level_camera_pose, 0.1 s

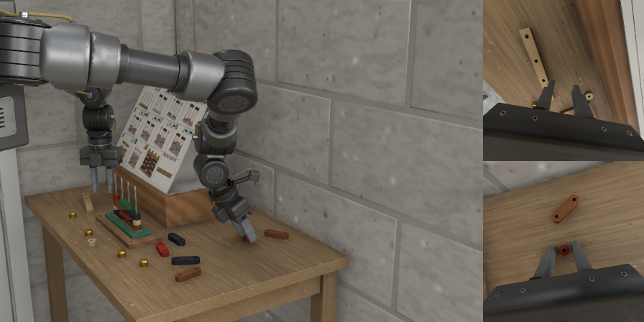R 10 572 1398, 40 88 25, 53 0 -85, 34. L -401 533 1660, 0 100 0, 99 0 -13, 34. Camera 589, 0 26 96, 100 1 0
R503643600540588525553500415034 L400633665500600500599500487034

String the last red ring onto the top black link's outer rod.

R502643600540588525553500415009
